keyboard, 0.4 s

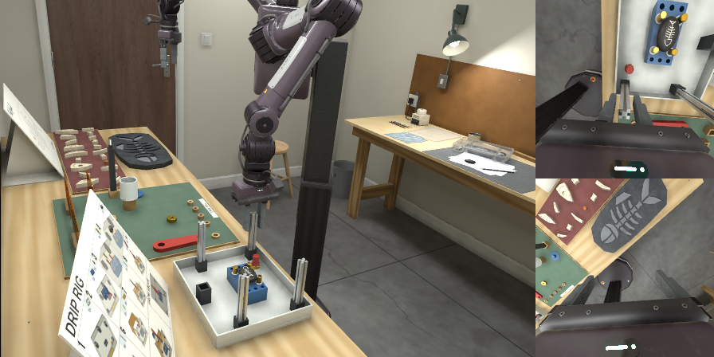R -363 262 1705, 0 100 0, 12 0 99, 110. L 4 541 973, 0 100 -1, -87 0 -49, 30. Base. Camera 655, 3 39 92, 100 -8 0

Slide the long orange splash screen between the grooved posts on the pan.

L> a16 r49 w1 x10
